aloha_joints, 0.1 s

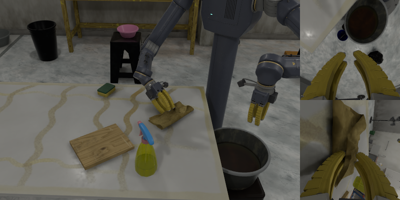R joints 26 23 -40 90 97 -71 -127, 553 -4 28, 9 82 -57, 6 56 82, 28. L joints 59 60 -59 103 116 -119 -12, 549 420 189, 0 0 -100, -100 0 0, 21. Camera 1504 650 902, -63 -52 -57, -64 77 0
[1.022, 1.039, -1.035, 1.789, 2.020, -2.073, -0.207, 0.19, 0.452, 0.396, -0.698, 1.575, 1.690, -1.239, -2.214, 0.26]

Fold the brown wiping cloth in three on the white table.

[1.022, 1.038, -1.035, 1.788, 2.020, -2.073, -0.207, 0.18, 0.472, 0.417, -0.727, 1.598, 1.651, -1.268, -2.141, 0.28]
